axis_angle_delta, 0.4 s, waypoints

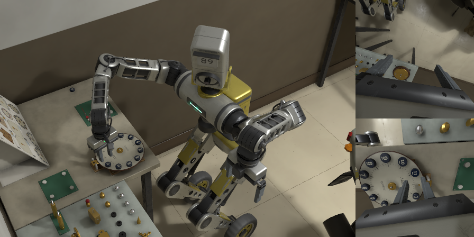R 488 -99 70, 0 2 -100, 100 7 0, 32. L 325 467 334, 0 0 -100, 0 100 0, 110. Base. Camera 1021 1009 1469, -45 -55 -70, -78 62 1

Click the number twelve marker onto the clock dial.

right position: -2.0 -9.1 1.2; rotation: 0.11 -0.04 -0.99 45.4; gripper: 3.4
left position: 0.0 -0.1 0.0; rotation: 0.98 -0.20 0.02 0.1
base: 0.0 0.0 0.0
